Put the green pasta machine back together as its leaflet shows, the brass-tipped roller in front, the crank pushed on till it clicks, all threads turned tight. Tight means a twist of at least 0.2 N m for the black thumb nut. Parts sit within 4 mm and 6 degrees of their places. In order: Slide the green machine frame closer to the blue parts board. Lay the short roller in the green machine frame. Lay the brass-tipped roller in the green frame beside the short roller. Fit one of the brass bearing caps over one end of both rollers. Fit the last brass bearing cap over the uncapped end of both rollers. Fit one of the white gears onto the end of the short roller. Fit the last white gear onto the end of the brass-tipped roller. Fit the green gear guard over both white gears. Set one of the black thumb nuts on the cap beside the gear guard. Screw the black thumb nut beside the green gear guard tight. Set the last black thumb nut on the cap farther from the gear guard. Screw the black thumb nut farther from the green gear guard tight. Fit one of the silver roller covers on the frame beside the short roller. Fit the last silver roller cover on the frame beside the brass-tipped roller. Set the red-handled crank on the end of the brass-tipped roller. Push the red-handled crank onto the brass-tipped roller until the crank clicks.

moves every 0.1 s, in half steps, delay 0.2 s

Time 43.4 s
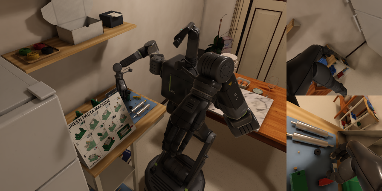C537 R458744570491600500545504411040t515519624i521574625m504575626r488575622l473577609e512668620 L523616354500600500572500570096t515512623i521394624m504394625r487393622l472396602e583631383

R577510525502460490500
R582504527503460492500
R580500526501466493500e518458501
R569498522501474493500e502440499
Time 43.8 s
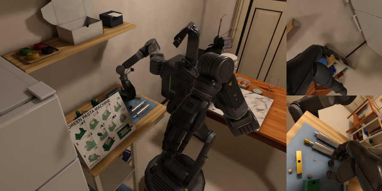C537 R472748575497600500568502427040t515519624i521574625m504575626r488575622l473577609e514664621 L523616354500600500572500570096t515512623i521394624m504394625r487393622l472396602e583631383

R548498514500482496500e490442498
R521496504e495472498
R504498498e497494499
hold
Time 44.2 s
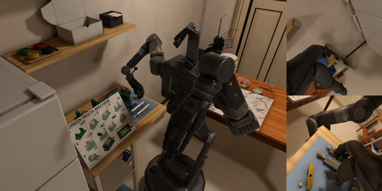C537 R486748580501600500581499441040t515519624i521574625m504575626r488575622l473577609e516655621 L524616354500600500572500570096t515512623i521394624m504394625r487393622l472396602e583631384

hold
hold
hold
R499500498
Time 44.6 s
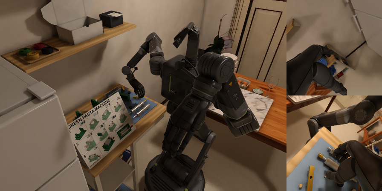C537 R487748580501600500582499442040t515519624i521574625m504575626r488575622l473577609e515654621 L523616354500600500572500570096t515512623i521394624m504394625r487393622l472396602e583631384

R497502499
hold
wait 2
Ri500501500
Rt500496501i500506501m500502500r500498499
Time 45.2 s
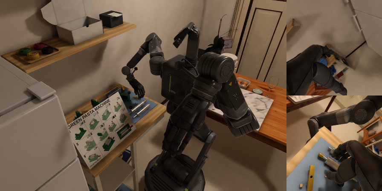C537 R486749580501600500582499442040t515519624i521574625m504575626r488575622l473577609e515654621 L523616354500600500572500570096t515512623i521394624m504394625r487393622l472396602e583631384

Rt500486502i501514502m501511501r500484492l500494499
Rt500476500i502523500m502522501r502468473l504474489
Rt500475498i502522499m502526500r503469455l507462467
Rt500482497m502520498r503483459l504473458
Ri501508498l502490464
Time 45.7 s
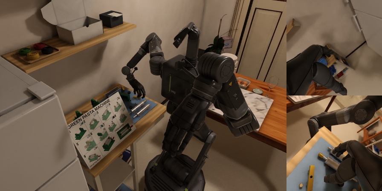C537 R486748580501600500582499442076t515501626i522594627m505591627r488548603l475558603e515654621 L523616354500600500572500570096t515512623i521394624m504394625r487393622l472396602e583631384

Rm500504499r500500493
Rm500501500r500501495
hold
B503503498
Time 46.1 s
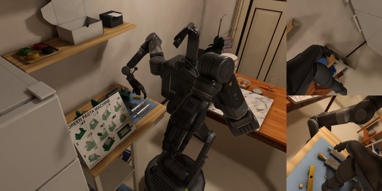C537 R486748580501600500582499442096t515488623i524605624m506606625r491539570l479539561e515654621 L523616354500600500572500570096t515512623i521394624m504394625r487393622l472396602e583631384

B510512494
B520525489
B529535484
B534541482
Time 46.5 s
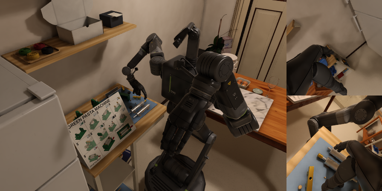C537 R487749578501600499581498441096t515488623i524606624m506606625r491540567l479539560e516654618 L522615352500600499573500569096t515512623i521394624m504394625r487393622l472396602e582631381

B534541482
B530536484
B522526487
B511513493
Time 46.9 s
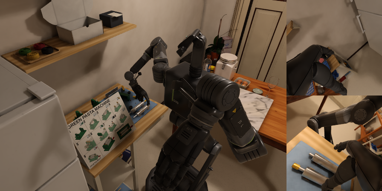C537 R493748557501600501578499437096t515488623i524606624m506606625r491540567l479539560e523654600 L516617328500600501576499565096t515512623i521394624m504394625r487393622l472396602e578631359

hold
hold
hold
hold
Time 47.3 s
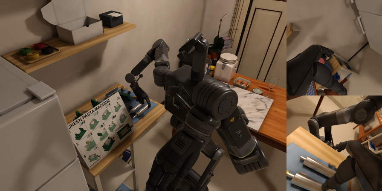C537 R494749553501600500577499436096t515488623i524606624m506606625r491540567l479539560e526654591 L513616324500600500577500563096t515512623i521394624m504394625r487393622l472396602e575630350

hold
hold
hold
hold
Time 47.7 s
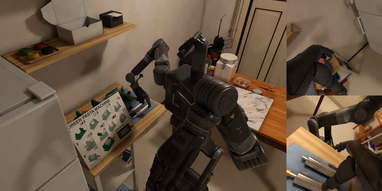C537 R495748553501600500577499436096t515488623i524606624m506606625r491540567l479539560e526654592 L513616325500600500577500564096t515512623i521394624m504394625r487393622l472396602e575631350

hold
hold
hold
hold
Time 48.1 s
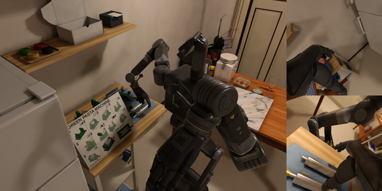C537 R495749554501600500577499436096t515488623i524606624m506606625r491540567l479539560e526654592 L513616325500600500577500564096t515512623i521394624m504394625r487393622l472396602e575631350

hold
hold
hold
hold
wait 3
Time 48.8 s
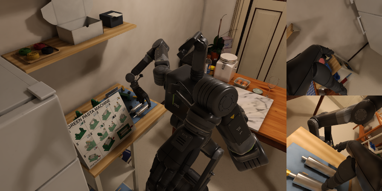C537 R495748553501600500577499436096t515488623i524606624m506606625r491540567l479539560e526654592 L513616325500600500577500564096t515512623i521394624m504394625r487393622l472396602e575631350

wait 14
R495514498t500507501i500494501m500497500
R492530498501498502500t500512501i500488501m500492500
R492538498t500516501i500485501m500488500
R494534497t500513500i500488500m500488500
R498520496t500513500i500488500m500488500
